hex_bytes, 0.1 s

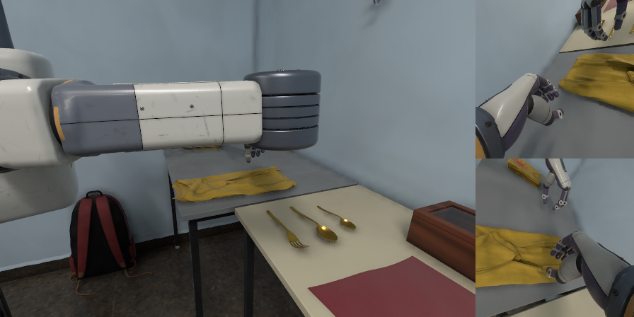R 37 234 759, -1 100 9, 16 -9 98, 27, tips 15 26 125, 21 68 125, 4 68 125, -12 68 122, -28 70 109. L -10 237 986, 18 98 -6, -95 19 25, 28, tips 15 -26 124, 21 -68 125, 4 -68 125, -12 -68 122, -28 -70 109. Camera 1142, 0 31 95, 100 0 0

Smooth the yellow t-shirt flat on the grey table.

7697FD7FD80E7E4885B858008008008008008008008008008008008008008008007ED7DF80A80B80A7D9B6B800800800800800800800800800800800800800800800
